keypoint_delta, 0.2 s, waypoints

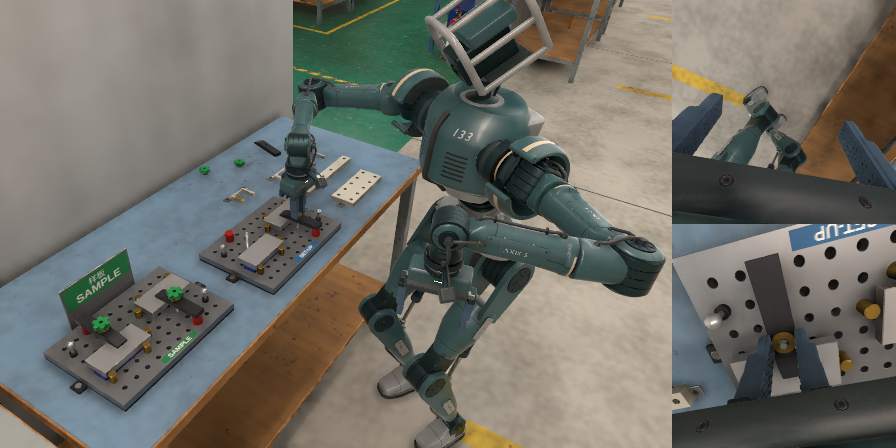R -64 865 1210, -1 100 0, -51 0 -86, 21. L 218 746 723, 0 100 0, -95 0 30, 110. Base. Camera 941, 3 60 80, 100 -5 0

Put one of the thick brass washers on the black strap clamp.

R500503500489500482511500518 L500500500500501500500501500 B500500500
